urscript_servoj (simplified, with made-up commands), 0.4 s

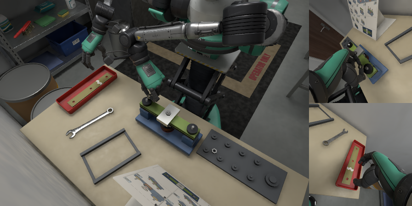R joints 116 103 -105 140 -118 71 -127, 402 -339 953, -1 1 -100, 98 -20 -1, 54, tips 15 12 125, 24 81 125, 7 81 125, -10 40 66, -22 39 60. L joints 128 -1 -113 92 106 -103 156, 432 -14 975, -1 0 -100, -27 -96 0, 5, tips 18 -32 106, 18 -60 108, 7 -45 63, -10 -42 56, -22 -42 51. Torso joints 224. Base. Camera 772 282 1542, -46 -38 -80, -60 80 -3
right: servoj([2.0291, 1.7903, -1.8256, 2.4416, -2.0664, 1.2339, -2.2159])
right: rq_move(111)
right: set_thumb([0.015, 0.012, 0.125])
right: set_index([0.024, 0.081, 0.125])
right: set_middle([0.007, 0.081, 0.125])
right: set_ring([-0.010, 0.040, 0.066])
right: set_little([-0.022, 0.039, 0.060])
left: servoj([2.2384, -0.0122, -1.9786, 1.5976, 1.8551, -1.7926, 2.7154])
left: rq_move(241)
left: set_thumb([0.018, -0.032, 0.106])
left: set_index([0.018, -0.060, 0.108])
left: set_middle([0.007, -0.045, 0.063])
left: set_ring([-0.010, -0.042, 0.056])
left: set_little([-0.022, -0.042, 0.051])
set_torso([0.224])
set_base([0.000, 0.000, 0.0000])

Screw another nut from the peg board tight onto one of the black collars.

right: rq_move(112)
right: set_thumb([0.015, 0.013, 0.125])
right: set_index([0.023, 0.081, 0.125])
right: set_ring([-0.010, 0.040, 0.065])
right: set_little([-0.021, 0.039, 0.059])
left: servoj([2.2168, -0.0329, -1.9773, 1.5625, 1.8419, -1.7966, 2.7082])
left: rq_move(255)
left: set_thumb([0.018, -0.041, 0.102])
left: set_index([0.020, -0.050, 0.103])
left: set_little([-0.021, -0.041, 0.051])
